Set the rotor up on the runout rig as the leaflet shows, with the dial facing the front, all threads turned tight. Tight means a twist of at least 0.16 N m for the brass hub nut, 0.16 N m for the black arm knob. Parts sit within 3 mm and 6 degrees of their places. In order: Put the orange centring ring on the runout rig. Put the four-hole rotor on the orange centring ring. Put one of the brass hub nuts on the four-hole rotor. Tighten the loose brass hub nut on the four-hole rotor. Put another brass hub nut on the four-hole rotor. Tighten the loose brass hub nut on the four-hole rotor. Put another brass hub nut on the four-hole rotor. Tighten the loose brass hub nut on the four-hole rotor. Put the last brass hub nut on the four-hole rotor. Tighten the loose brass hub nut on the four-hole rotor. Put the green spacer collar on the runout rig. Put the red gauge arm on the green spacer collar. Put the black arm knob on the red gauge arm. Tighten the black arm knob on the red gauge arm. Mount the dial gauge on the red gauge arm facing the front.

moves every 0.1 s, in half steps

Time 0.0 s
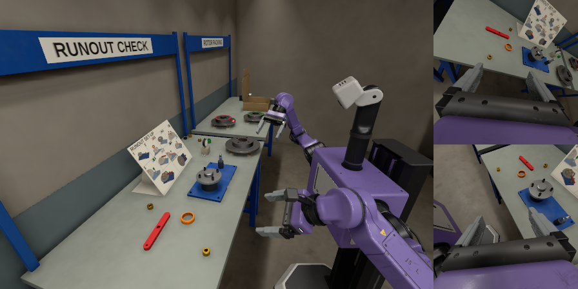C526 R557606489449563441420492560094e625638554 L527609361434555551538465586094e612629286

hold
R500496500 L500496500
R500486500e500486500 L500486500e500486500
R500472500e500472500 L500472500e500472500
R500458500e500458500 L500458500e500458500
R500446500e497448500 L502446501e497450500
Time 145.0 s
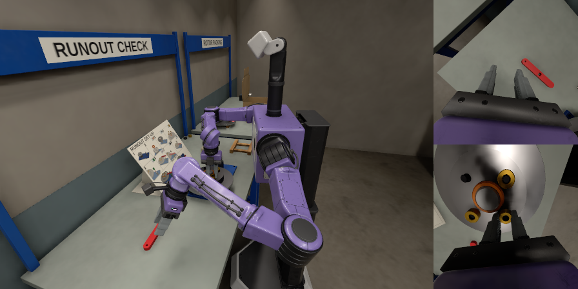C526 R488647467499600500599501486025e490595550 L447631372452587486472500596040e542605336

R500496500500476500508
R500496500500440500500
R500500500500402500500
R502500501500378500500
R500500500500372500500
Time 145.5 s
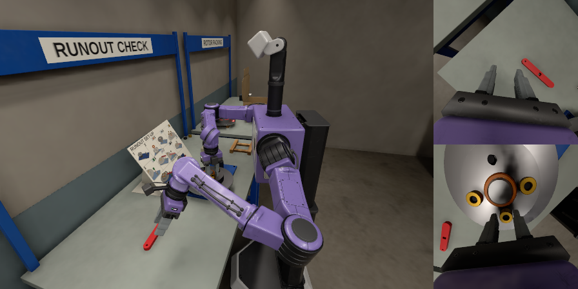C526 R488647467499600500588500548033e489591550 L447631372452587486472500596040e542605336

R502500501500370500500
R500500500500370500500
R500498500498370499500
R500500500498370499500
R500498500497370500500
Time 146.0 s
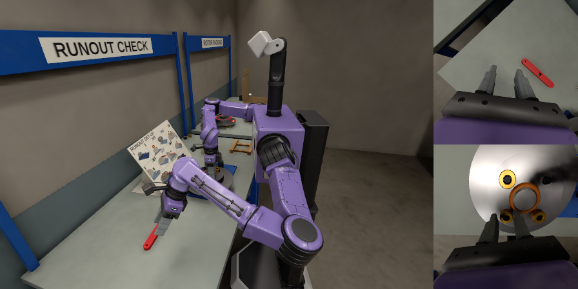C526 R488647467500600500503500600033e490583550 L448631372452587486472500596040e542605336

R500500500499370502500
R500498500499370502500
R502500501500368500500
R500498500500368500500
R500500500500370500500
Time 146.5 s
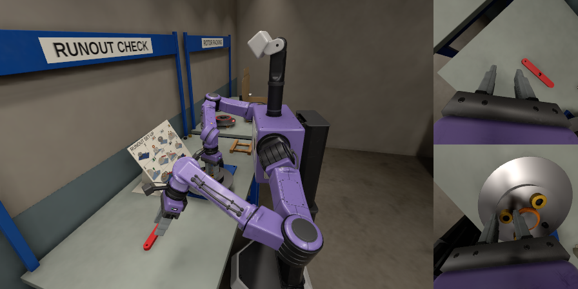C526 R488647467500600500415500553033e491577549 L448631372452587486472500596040e542605336

R500500500498370499500
R502498501498370499500
R502498501499370502500
R500498500499370502500
R500500500500370500500
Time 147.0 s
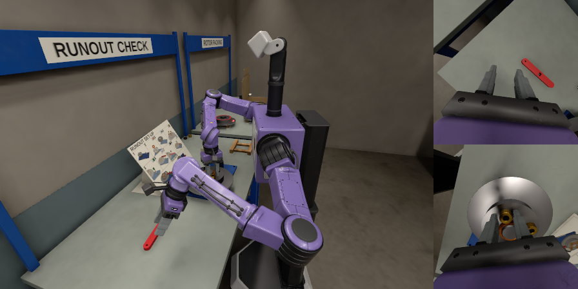C526 R488647467500600500411500454033e492572548 L448631372452587486472500596040e542605336

R500500500500370500500
R500500500498370499500
R500500500498370499500
R499500502500370500500
R500500503500368500500
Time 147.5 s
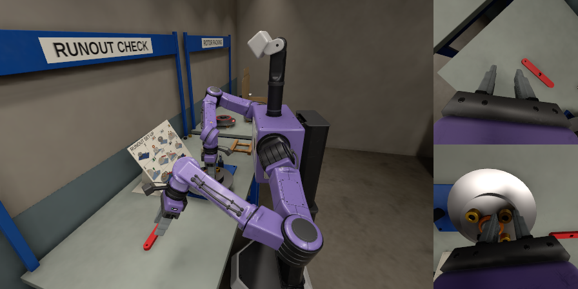C526 R488647467500600500495500400033e493568546 L447631372452587486472500596040e542605336

R500498500500368500500
R500500500500376500500
R500500500500416500500
hold
hold
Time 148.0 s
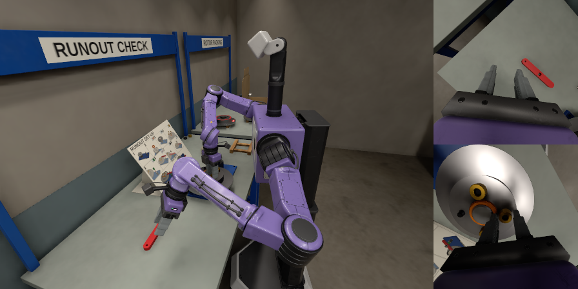C526 R488647467500600501560500420033e493566546 L448631372452587486472500596040e542605336

hold
R500500500500500500500
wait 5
R502500501
hold
hold
R500500500
hold
hold
R500500500500508500484
R500500500500522500500
R500500500500560500500
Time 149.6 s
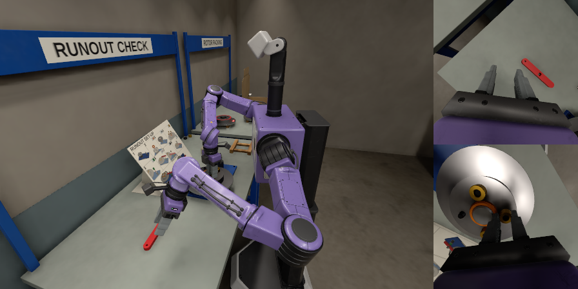C526 R488647467500600501556501417025e493566546 L447631372452587486472500596040e542605336

R501500498500598500500
R501500498500622500500
R501500498500630500500
R501500498500630500500e495520509
R501500498500630500500
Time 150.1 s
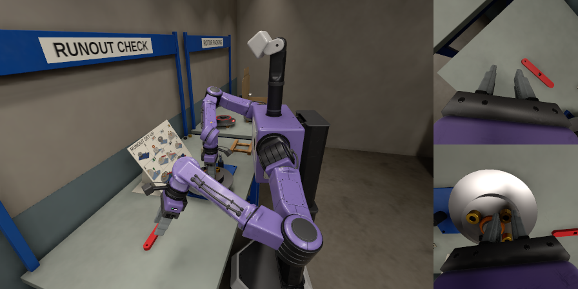C526 R488647467500600500469500405025e492569547 L447631372452587486472500596040e542605336

R501500498500630500500
R501500498500630500500
R501500498500632500500
R501500498500632500500
R501500498500630500500
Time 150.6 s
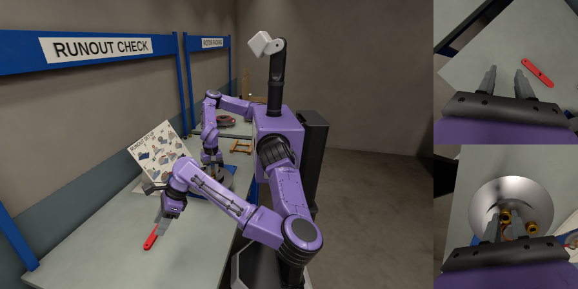C526 R488647467500600500402500479025e492573548 L447631372452587486472500596040e542605336

R501500498500630500500
R501500498498630499500
R501500498500630500500
R501500498500630500500
R501500498500632500500
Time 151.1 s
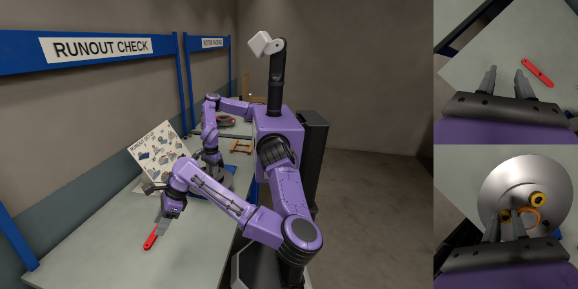C526 R488647467500600500432500573025e491577549 L447631372452587486472500596040e542605336

R501500498500632500500
R501500498500630500500e496532505
R501500498498630499500
R501500498498630499500
R501500498498630499500
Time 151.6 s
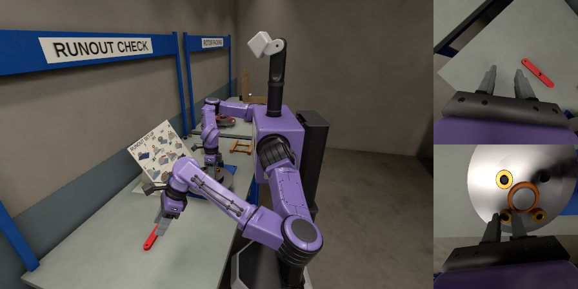C526 R488647467499600500529500596025e490584550 L447631372452587486472500596040e542606336

R501500498501630498500
R501500498501632498500
R501500498500632500500
R501500498500630500500
R501500498498622499500
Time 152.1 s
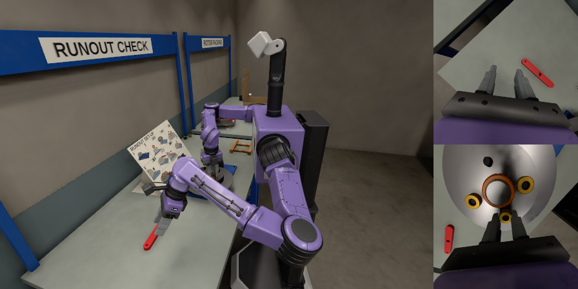C526 R488647467499600501597501523025e489591550 L447631372452587486472500596040e542606336

R501500498498584499500
R501500498498542499500
hold
hold
hold
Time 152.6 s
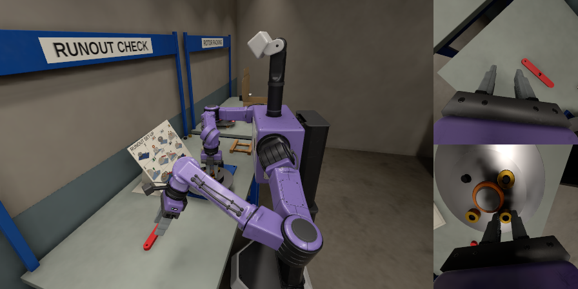C526 R488647467499600500599501485025e490594550 L447631372452587486472500596040e542606336

R501500498500490500510
R501500498500476500508
R500500500500440500500
R500500500498402499500
R499498502498378499500
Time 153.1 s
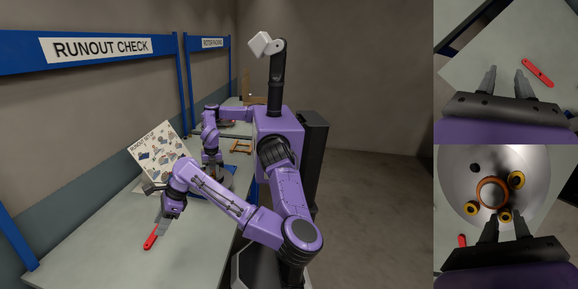C526 R488647467499600500598501519033e489591550 L448631372452587486472500596040e542606336

R500498500500370500500
R500498500499370502500
R500500500499370502500
R500500500500370500500
R500500500500370500500
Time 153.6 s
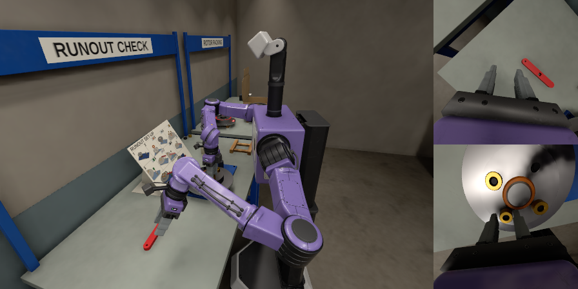C526 R488647467499600500534500594033e490584550 L448631372452587486472500596040e542606336

R500500500500370500500
R500498500498370499500
R502498501498370499500
R500498500499370502500
R500500500499370502500
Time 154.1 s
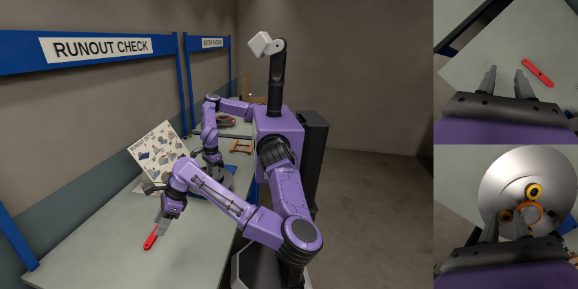C526 R488647467500600500436500577033e491577549 L447631372452587486472500596040e542606336

R500500500500370500500
R499498502500370500500
R499500502498368499500
R502500501498368499500
R502500501498370499500
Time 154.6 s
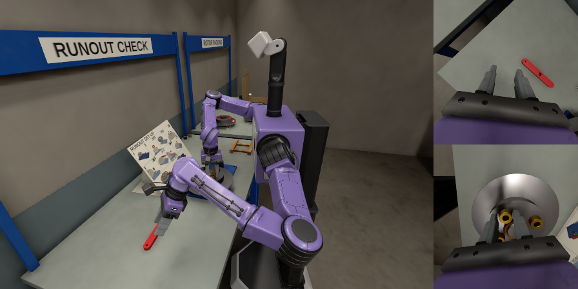C526 R488647467501600500401501483033e492572548 L448631372452587486472500596040e542606336

R502498501499370502500
R500498500499370502500
R500500500500370500500
R500500500500370500500
R500500500500370500500
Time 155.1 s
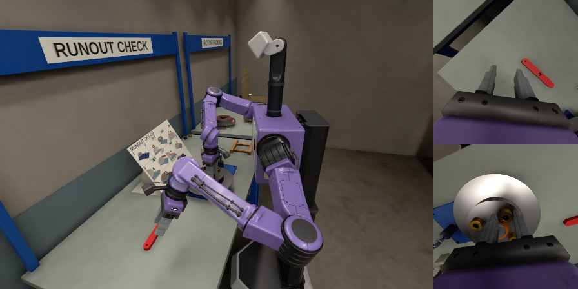C526 R488647467500600500465500406033e493569547 L448631372452587486472500596040e542606336

R500500500500370500500
R500500500500370500500
R500500500500376500500
R500500500500416500500
R500500500500460500500
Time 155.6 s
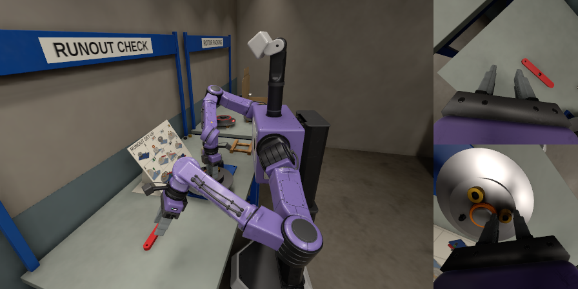C526 R488647467500600501556501417033e493566546 L448631372452587486472500596040e542606336

hold
R500498500500498500500
hold
hold
R500500500500508500484
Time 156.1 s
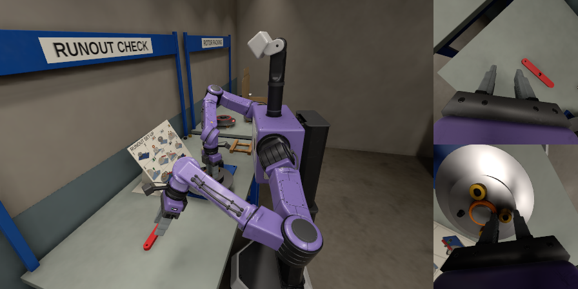C526 R488647467500600501560501420033e493566545 L448631372452587486472500596040e542606336

R502500501500520500500
R501500498500558500500
R501500498500596500500
R501502498500622500500
R501500498500630500490
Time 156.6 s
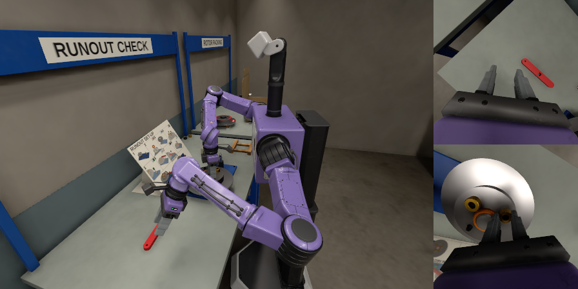C526 R488647467500600501513501401025e493567546 L447631372452587486472500596040e542606336

R501500498500630500500
R501500498500630500500e494522510
R501500498500632500500
R501500498498632499500
R501500498498632499500
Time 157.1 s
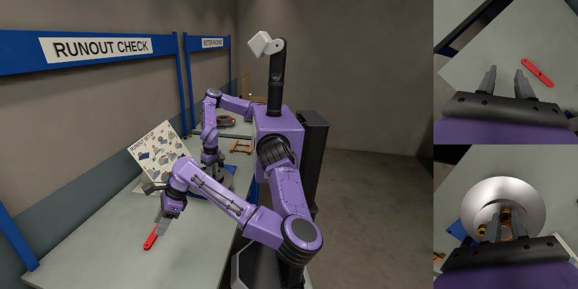C526 R488647467500600500421500439025e492571547 L447631372452587486472500596040e542605336

R501500498500630500500
R501500498500630500500
R501500498500630500500
R501500498500632500500
R501500498500632500500
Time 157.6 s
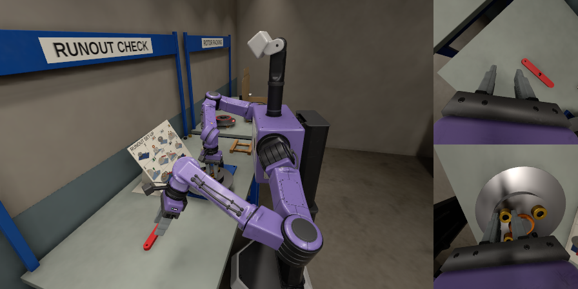C526 R488647467500600500407500537025e491575549 L447631372452587486472500596040e542605336

R501500498500632500500
R500500497500630500500
R500500497500630500500
R500500497500630500500
R500500497500630500500
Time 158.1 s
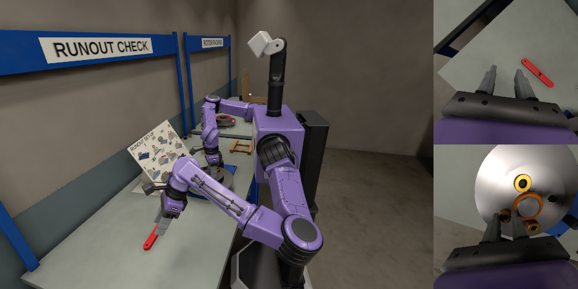C526 R488647467499600500485500599025e490580550 L448631372452587486472500596040e542605336

R500500500500630500500
R500500500498632499500
R500500500500634497490
R500500500501634498500
R500502500500626500500e497540500
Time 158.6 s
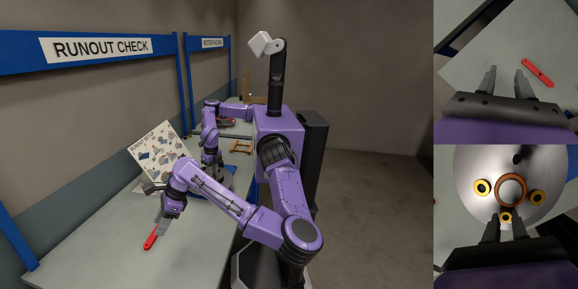C526 R488647467500600500577500564026e490586550 L448631372452587486472500596040e542605336

R501502498500586500500
R500502500500542500500
hold
hold
hold
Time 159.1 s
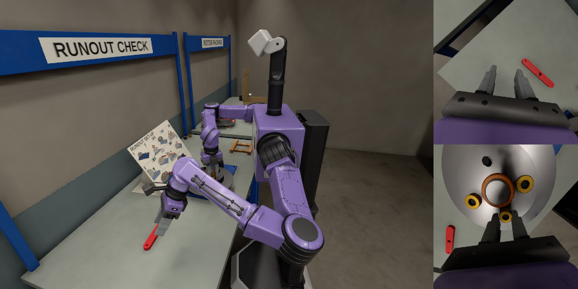C526 R488647467499600500595501531027e489590550 L448631372452587486472500596040e542605336

R500502500500502500510
R500502500500502500507
hold
hold
R502490501
